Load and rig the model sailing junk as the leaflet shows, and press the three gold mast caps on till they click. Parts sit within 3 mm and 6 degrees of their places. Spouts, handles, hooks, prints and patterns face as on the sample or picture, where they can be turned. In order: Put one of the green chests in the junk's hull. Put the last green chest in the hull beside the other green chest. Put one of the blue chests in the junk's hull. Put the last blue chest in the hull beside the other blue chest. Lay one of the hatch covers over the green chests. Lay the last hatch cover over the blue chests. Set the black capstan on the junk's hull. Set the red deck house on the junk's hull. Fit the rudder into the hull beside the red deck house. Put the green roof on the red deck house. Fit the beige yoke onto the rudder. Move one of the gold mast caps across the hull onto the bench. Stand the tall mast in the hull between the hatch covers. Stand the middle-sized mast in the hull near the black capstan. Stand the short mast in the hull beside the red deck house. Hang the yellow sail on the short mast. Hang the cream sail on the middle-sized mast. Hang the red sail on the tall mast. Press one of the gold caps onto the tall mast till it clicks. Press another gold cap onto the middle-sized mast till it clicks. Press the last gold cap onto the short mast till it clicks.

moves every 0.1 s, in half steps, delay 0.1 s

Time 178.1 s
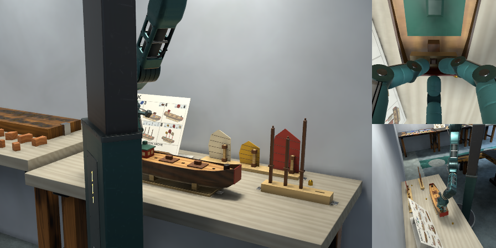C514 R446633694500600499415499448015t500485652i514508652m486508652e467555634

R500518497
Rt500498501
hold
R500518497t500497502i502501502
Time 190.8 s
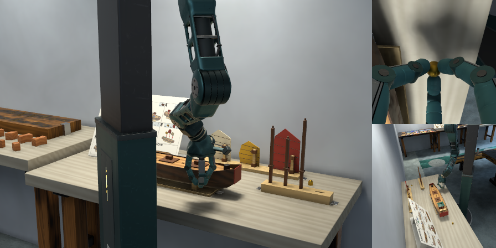C514 R514649622500600500416500446012t500485653i512507653m488507652e518558559

R506550490t500508496i490493494m509495495
R502534499t500509496i489492494m510494495
R501526502t500507497i492494496m507496497
R501520502i492494496
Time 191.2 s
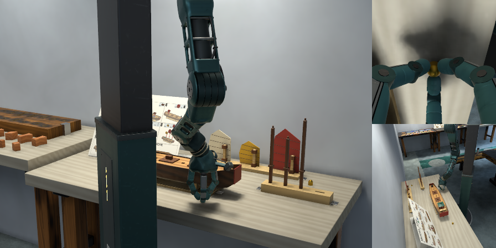C514 R515659620500600500415500448012t500486652i512507653m488507652e515559561

R500516500i492494495
Ri492494495m507495496
R500502500i492494495
Ri491493496m508495496
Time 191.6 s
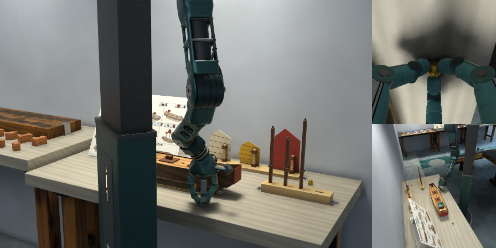C514 R515661620500600500415500448012t500485653i512507653m487507652e515560562

Ri491493496
Rt500505498i494495497m506496497
Rt500502499i498498498m502499499
Rt500499500i500500499m499500500
Rt500499500i501501500m499501500
Rt500498500i502501500m498501500
Rt500498500i502501500m498501500
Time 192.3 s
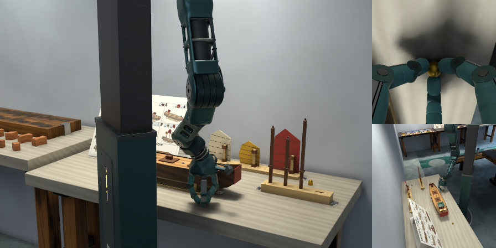C514 R515661620500600500415500448016t500484653i514508653m486508653e514560562

Rt500494500i505503500m495503500
Rt500495500
Rm497502500
hold
hold
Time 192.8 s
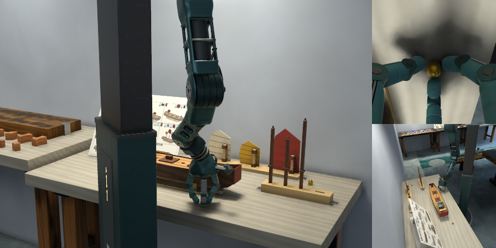C514 R515662620500600500415500448027t500478653i519511653m481511653e514560562

hold
R500484500t500498500i502501500m498501500
R500464500499502498500t500501500i499499500m501500500
R501442504504506493500
R503430510507510488500
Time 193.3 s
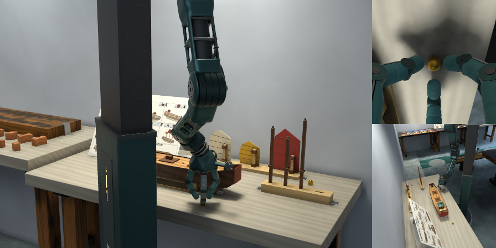C514 R515657620501600501414501449028t500478653i519511653m481511653e516559561

R510418520510514483500
R515410531513518480500
R521408546517520479500
R527416557517520479500
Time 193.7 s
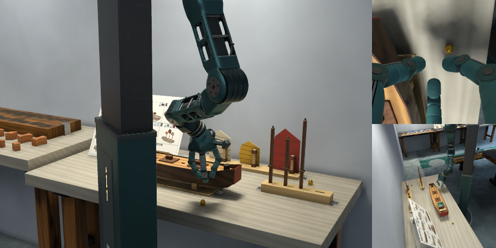C514 R518639625513599508410516459025t500479653i518510653m482510653e529557563

R534424567517520479500
R539430572517520479500
R543438579519522480500
R544444583518522482500
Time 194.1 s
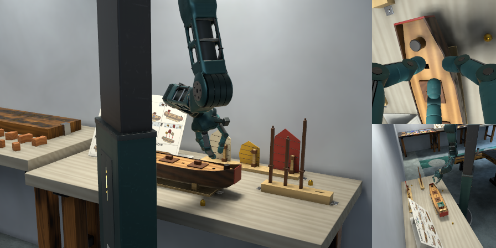C514 R525623639529594517409533475025t500479653i518510653m482510653e520561565

R547446584517522487500
R548446582516522491500
R554444574517522495500
R560440566514520498500
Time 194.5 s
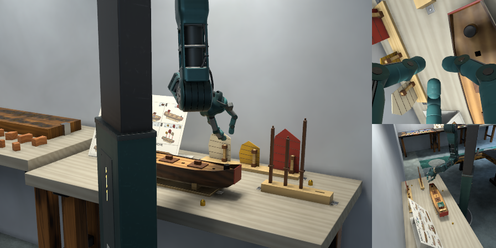C514 R536612656540589522409542494025t500479653i518510653m482510653e508566575

R571436551511520501500
R577432536510522506500
R582434516507522510500
R585434499504522513500
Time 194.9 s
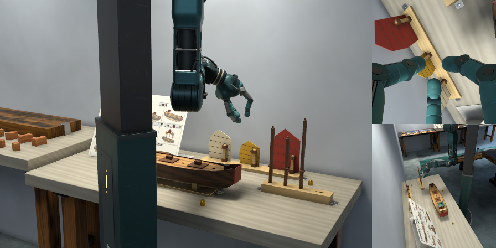C514 R551598666540589523408539511025t500479653i518510653m482510653e502569589

R586436480501522516500
R586440465499522519500
R585444455496520522500
R583448449494520524500
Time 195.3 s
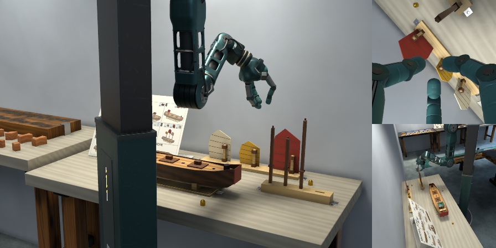C514 R568586661531593518407526526025t500479653i518510653m482510653e505570603

R584450445493522525500
R584458445490522524500
R588474444488520524500
R586494444488518524500
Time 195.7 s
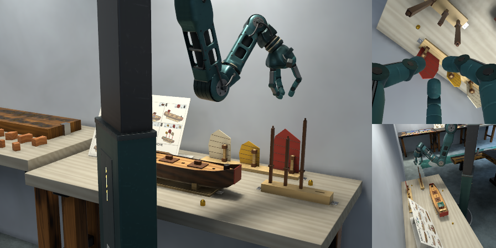C514 R585577649516598509408511538025t500479653i518510653m482510653e521566617

R572528453488518522500
R550556465488516518500
R526562482
R509548495499502502500
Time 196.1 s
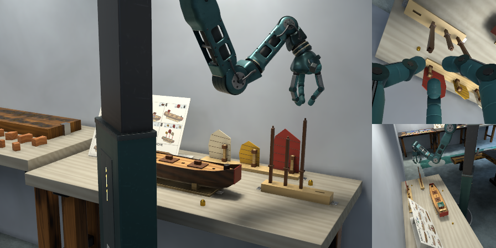C514 R598584640500600500413500549025t500479653i518510653m482510653e535561619

R500526500
hold
hold
hold
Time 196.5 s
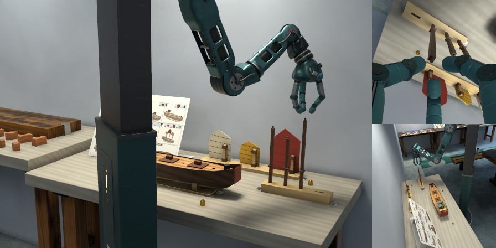C514 R599588640500600500413500549025t500479653i518510653m482510653e534562618

R504518501
R507540502
R504568501500502500500
R500586500
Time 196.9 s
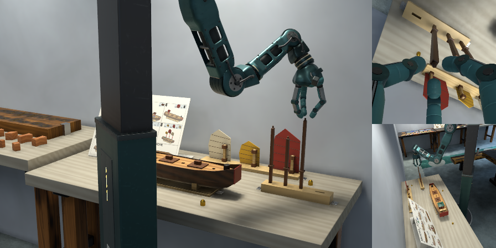C514 R600594640500600500413500549025t500479653i518510653m482510653e533562618

R500596500
R500592500499500498500
R500574500
R500554500
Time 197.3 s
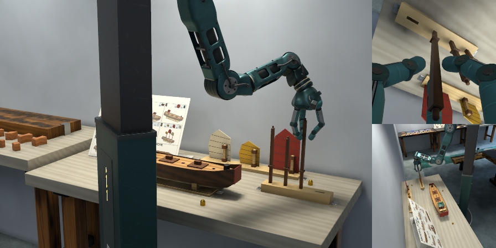C514 R600613640500600500413500549025t500479653i518510653m482510653e529564615

R500536500
R500522500
R500510500
hold
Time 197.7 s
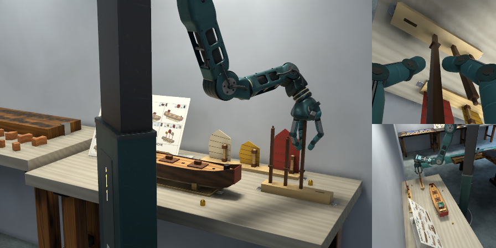C514 R600620640501600500413501549025t500479653i518510653m482510653e528565615

hold
Rt500504500i497498500m503498500
Rt500506500i495497500m505497500
Rt500506500i495497500
Rt500506500i495497500m505497500
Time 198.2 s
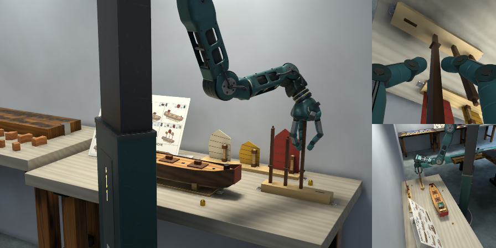C514 R600620640501600500413501549020t500482653i516509653m484509653e528565615

Rt500506500i494497500m505497500
Rt500506500i499499499m505497500
Rt500506500m505497500
Rt500503498i493496496m505497497
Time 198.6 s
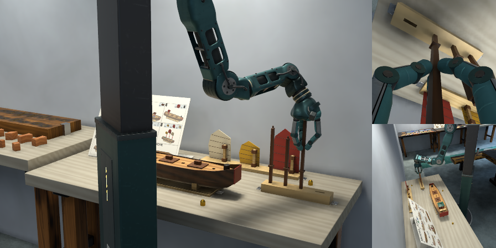C514 R600620640501600500413501549009t500489653i512507654m489507653e528565615

Rt500506496i487492494m509495494
Rt500507495i485492493m511494493
Ri487493494
Rm511495494
Rt500506497
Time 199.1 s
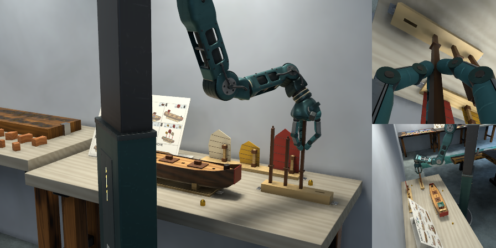C514 R600620640501600499413501549006t500491652i511507653m490506653e528565615

hold
Rm511495494
R500498500
R500488500
R500476500
R500462500m511495493
R500452500502498499500m511495493
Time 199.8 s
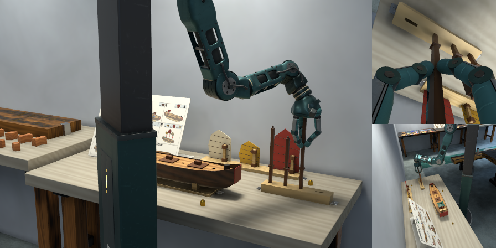C514 R600617640501600500413501549006t500491652i511507653m490506653e528565615

R495436504509490493500i487494493m511495493
R486426508513480488500m511495494
R474428518516474483500i487493493m512495493
R462436527517474481500t500507496i486493492m514494492
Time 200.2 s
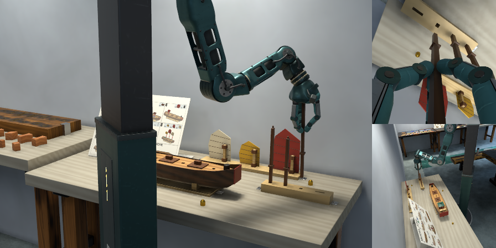C514 R598603641507600506409503541006t500491652i511506653m490506653e525566613

R452448536517472481500t500508495i484492491m515493491
R447460542515472481500t500509495i484492491m516493491
R445474547513472480500i484492491m516493491
R443482549512472478500i484492491m516493491
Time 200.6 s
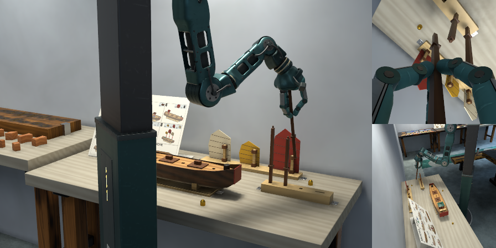C514 R589593650518596520404514523006t500491652i511506653m490506652e515569608

R440490550510470478500i483492491m516493491
R438494551509470479500i484492491m516493491
R435496550505470480500t500507497i485493492m515494492
R431498551503468480500t500508496i484493491m516493491
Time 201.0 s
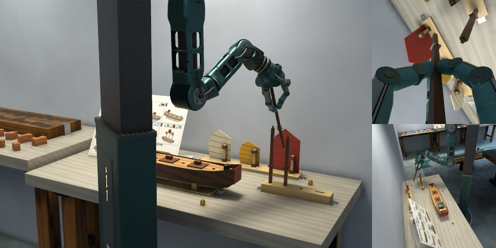C514 R576590661528591531404528504006t500491652i511506653m490506652e504570600

R426498548499466482500t500507496i485494492m514495492
R421498543496466485500t500508496i484493491m516494491
R417498536490466486500i483492491m516494491
R416498528487468489500i483493491m516494491
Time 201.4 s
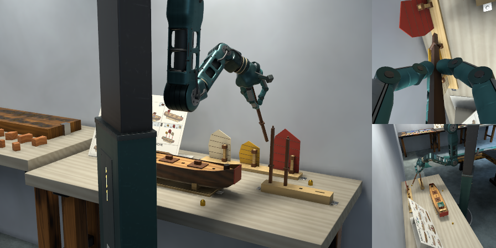C514 R561590670532588536411540481006t500491652i511506653m490506653e499569591

R416498520484468494500t500506497i485494493m514495492
R416496513480468497500t500508496i484493492m516494491
R418496505480468502500i483493490m517494490
R419496500478468504500i483493490m517494490
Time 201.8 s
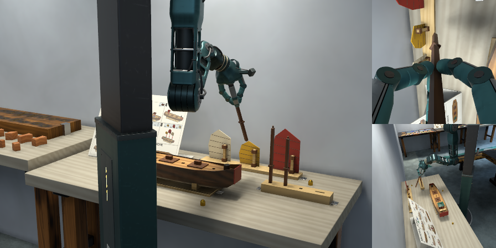C514 R543589674528591531420540456006t500491652i511506653m490506653e501569588

R421498493477470507500i483493490m517494490
R423498491477470508500i484493491m517494491
R425498486476472511500i483493491m517494491
R425498484477472513500i483493491m517494490
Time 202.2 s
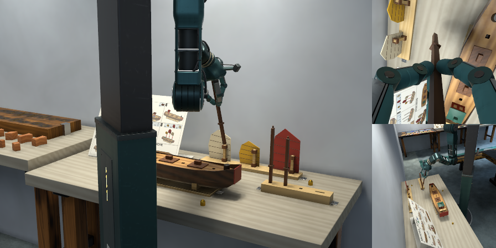C514 R526589672519596522431528434006t500491652i511506653m490506653e503569589

R422498483477472513500i483493491m517494490
R422500483477472515500i483493491m517494490
R422504483478474517500i483494491m517494490
R425506484480476516500i483494491m517494490
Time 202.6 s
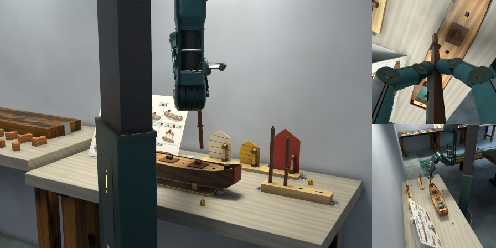C514 R510589668507599508444510418006t500491652i511506653m490506653e504569594

R438510486486484510500i483494491m517494490
R458514491i483494491m517494490
R479512493499498502500t500506497i485495492m515495492
Rt500504498i487496494m513496493
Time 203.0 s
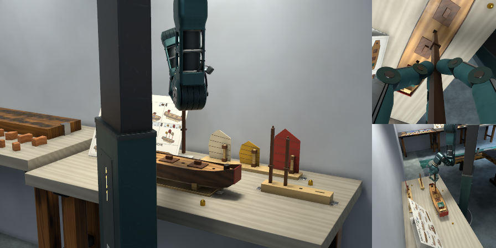C514 R498591665501600500452501413006t500491652i511506653m490506653e504570597

R500500500i487496494m513496493
Ri486495493m513496493
Ri486495493m513496493
R501508502500502500500i486495493m514496493
R501514504i486495493m514496493
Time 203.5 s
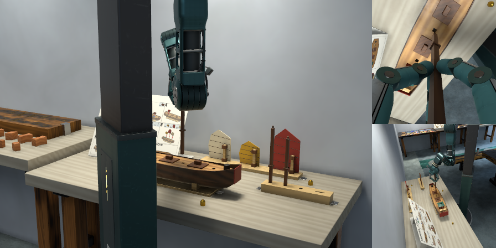C514 R498591665500600500452500412006t500491652i511506653m490506653e504570596

R502516501499502498500t500504498i486495493m514496493
R502514499i486495493m514496493
Ri486495493m514496493
R500504500i486495493m514496493
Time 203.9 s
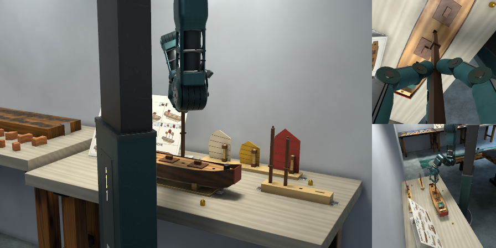C514 R498594665501600500451500413006t500491652i511506653m490506653e505570595

Ri486495493m514496493
Ri486495493m514496493
Ri486495492m514496492
R500508500i485495492m514496492
R500516500i486495492m514496492
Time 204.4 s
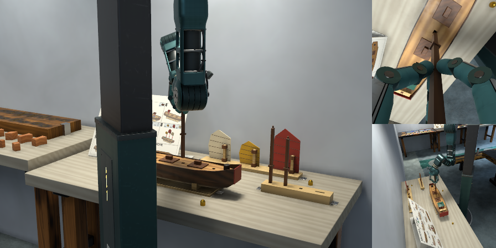C514 R498595665501600500451500413006t500491652i511506653m490506653e505570595

R499520498i486495493m514496493
R499516498502500499500i486496493m514496493
R500514500i486495493m514496493
R502514499i486495493m514496492
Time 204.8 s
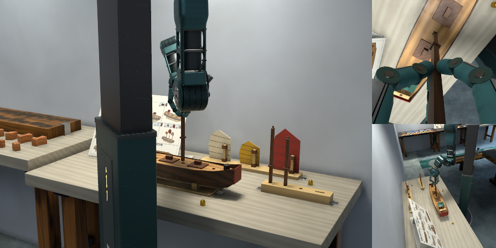C514 R498598665501600500451501413006t500491652i511506653m490506653e505569593

R500512500i485495493m514496492
R500510500i485496493m514496492
Ri485496493m514496493
Ri485495493m514496493
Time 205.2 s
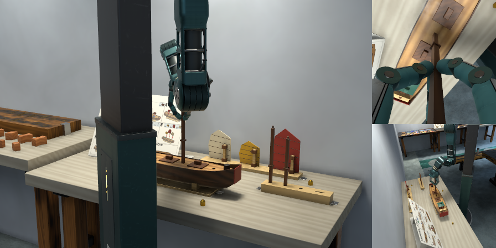C514 R498601665501600501451501413006t500491652i511506653m490506652e506569591

Ri485495492m515496492
Rt500505497i483495491m516495491
R500504500t500507496i481494490m518494490
R500514500t500503498i486496493m514496492
R500524500t500504498i486496493m515496492
R500530500t500505497i485496492m516495491
